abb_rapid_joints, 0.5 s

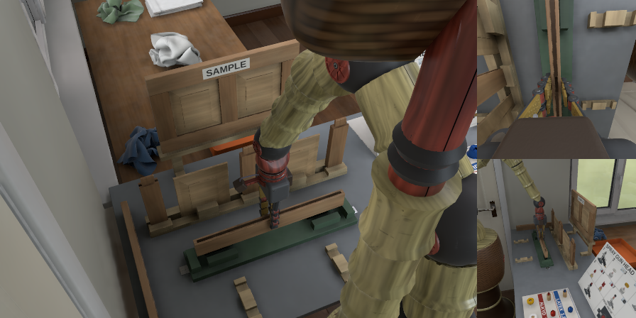R joints -11 10 37 106 0 28 97, 482 88 894, 0 0 -100, -100 -6 1, 18. Torso joints 243. Camera -162 338 1841, 67 -18 -72, -29 -95 -4
MoveAbsJ [-11.0,9.6,36.6,106.1,-0.1,27.8,97.4], vmax, fine, tool0;
g_MoveTo 18.4;
Set_torso [243.2];

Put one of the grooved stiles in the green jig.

MoveAbsJ [-10.8,9.6,36.7,106.2,-0.1,27.6,97.2], vmax, fine, tool0;
g_MoveTo 0.1;
